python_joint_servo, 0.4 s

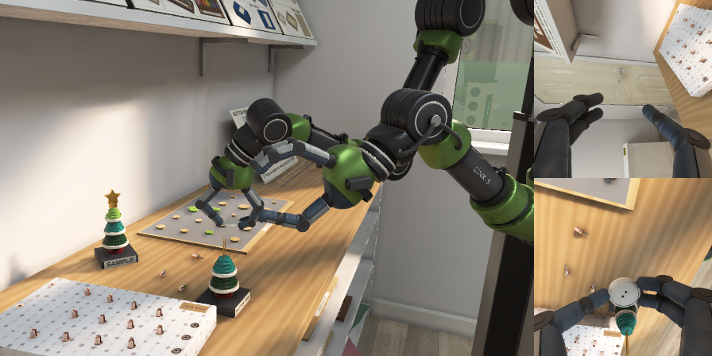R joints -31 20 93 -20 -78 -151, 576 35 918, 0 -1 -100, -100 1 0, 31, tips 0 -24 129, 12 24 130, -12 24 130. L joints 15 -16 144 0 -85 0, 507 337 1092, 96 26 -13, -13 -3 -99, 53, tips 0 35 145, 12 -35 146, -12 -35 146. Torso joints 641. Base. Camera 512 907 1265, -1 -96 -26, -100 0 4
right.servo_j([-0.545, 0.351, 1.619, -0.356, -1.362, -2.628])
right.gripper.move(0.031)
right.move_thumb(0.000, -0.024, 0.129)
right.move_index(0.012, 0.024, 0.130)
right.move_middle(-0.012, 0.024, 0.130)
left.servo_j([0.267, -0.275, 2.508, 0.002, -1.489, -0.003])
left.gripper.move(0.053)
left.move_thumb(0.000, 0.035, 0.145)
left.move_index(0.012, -0.035, 0.146)
left.move_middle(-0.012, -0.035, 0.146)
torso.move(0.641)
base.move(0.000, 0.000, 0.000)

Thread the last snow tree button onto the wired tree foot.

right.servo_j([-0.676, 0.502, 1.485, -0.306, -1.353, -2.697])
right.gripper.move(0.016)
right.move_thumb(0.000, -0.017, 0.125)
right.move_index(0.012, 0.017, 0.128)
right.move_middle(-0.012, 0.017, 0.128)
left.servo_j([0.268, -0.275, 2.508, 0.002, -1.489, -0.004])
left.move_thumb(0.000, 0.036, 0.145)
left.move_index(0.012, -0.034, 0.146)
left.move_middle(-0.012, -0.034, 0.146)
